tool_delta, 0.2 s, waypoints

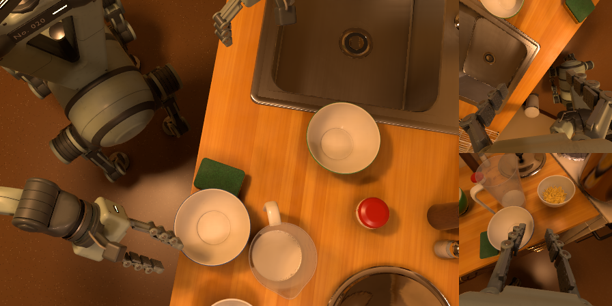R -130 795 -13, 62 73 -28, -64 26 -72, 44. L 36 680 372, 0 100 0, -82 0 -58, 116. Camera 1839, -1 98 21, 100 1 0

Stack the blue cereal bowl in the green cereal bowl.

R496501521504508499500 L500500500
